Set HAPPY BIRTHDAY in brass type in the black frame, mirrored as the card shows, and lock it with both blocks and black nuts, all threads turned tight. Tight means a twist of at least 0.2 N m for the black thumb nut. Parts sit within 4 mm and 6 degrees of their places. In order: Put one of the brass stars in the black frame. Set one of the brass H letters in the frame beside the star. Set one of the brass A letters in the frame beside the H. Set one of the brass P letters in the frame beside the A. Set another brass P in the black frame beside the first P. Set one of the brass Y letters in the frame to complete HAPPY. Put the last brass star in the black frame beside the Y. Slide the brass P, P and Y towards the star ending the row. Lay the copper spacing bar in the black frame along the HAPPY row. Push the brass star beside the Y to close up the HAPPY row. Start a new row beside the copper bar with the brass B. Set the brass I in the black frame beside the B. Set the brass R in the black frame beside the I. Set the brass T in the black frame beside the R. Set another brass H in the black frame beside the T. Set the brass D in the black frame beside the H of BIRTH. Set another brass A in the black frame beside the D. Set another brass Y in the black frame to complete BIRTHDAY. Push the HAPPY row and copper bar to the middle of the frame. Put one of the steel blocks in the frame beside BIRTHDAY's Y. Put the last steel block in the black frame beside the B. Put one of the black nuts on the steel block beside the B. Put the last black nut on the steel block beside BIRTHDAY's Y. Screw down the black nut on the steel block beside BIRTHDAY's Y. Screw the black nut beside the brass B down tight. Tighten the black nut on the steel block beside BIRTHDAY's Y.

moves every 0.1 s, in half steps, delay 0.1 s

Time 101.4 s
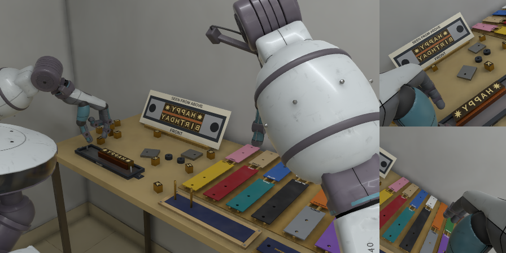C523 R543571416500600500564500577119t521486652i530630654m506630655e556593317 L428622526506600493419501441018t521469653i523416654m509446593e298616509

L579500577504568500500
L579502577507568499500
L578502574508570497500e602500547
L580504575508570497500
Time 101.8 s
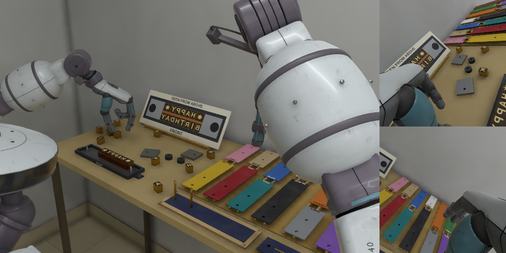C523 R543571417500600500564500577119t521486652i530630654m506630655e556593317 L445622542502600494401502489018t521469653i523415654m509446593e319617520

L580506575508568497500
L578510574505568498500
L572518569505564498500e638498527
L564526561506556496500e627494517
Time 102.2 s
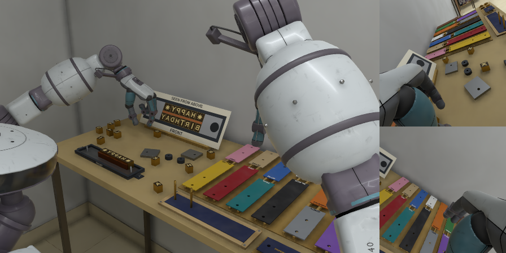C523 R543571417500600500564500577119t521486652i530630654m506630655e556593317 L463624558502600495408504539018t521469653i523415654m509446593e348617527

L548522549506544496500
L532518535505532498500
L516508518504516500500
L504502506504504502500
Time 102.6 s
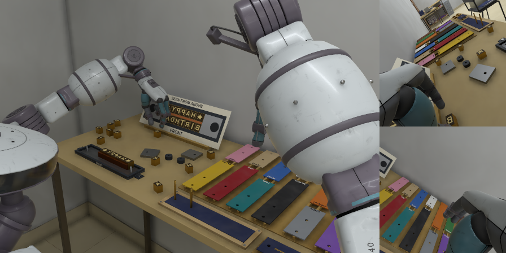C523 R543571417500600500564500577119t521486652i530630654m506630655e556593317 L471629565504600497421505561018t521469653i523415654m509446593e366617528

hold
hold
L501504498499498502500
L504510497499496502500
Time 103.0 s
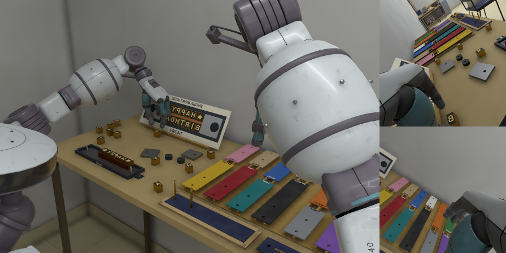C523 R543571417500600500564500577119t521486652i530630654m506630655e556593317 L471628565503600498420504560018t521469653i523415654m509446593e366617528

L502526496
L500538500
L499532502
L500518500
